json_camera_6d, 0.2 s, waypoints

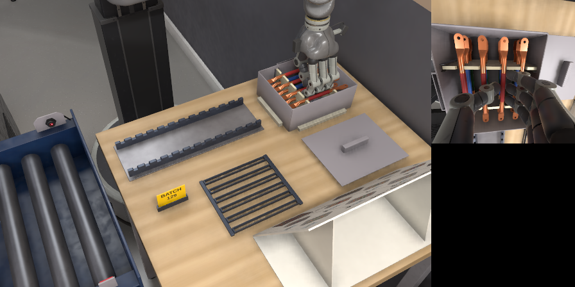R 263 -165 1198, 7 74 67, 44 58 -68, 10, tips 0 -18 176, 30 15 178, 0 16 178, -30 15 178. Base. Camera 1714, -1 -66 -75
{"arm": {"position": [0.263, -0.165, 1.198], "rotation": [0.895, -0.341, 0.286, 0.440, 0.585, -0.681], "gripper": 0.010, "thumb": [0.000, -0.018, 0.176], "index": [0.030, 0.015, 0.178], "middle": [0.000, 0.016, 0.178], "ring": [-0.030, 0.015, 0.178]}, "base": [0.000, 0.000, 0.000]}

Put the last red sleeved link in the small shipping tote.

{"arm": {"position": [0.263, -0.167, 1.196], "rotation": [0.896, -0.341, 0.286, 0.440, 0.585, -0.681], "gripper": 0.010, "thumb": [0.000, -0.017, 0.175], "index": [0.030, 0.016, 0.178], "middle": [0.000, 0.015, 0.178], "ring": [-0.030, 0.016, 0.178]}, "base": [0.000, 0.000, 0.000]}
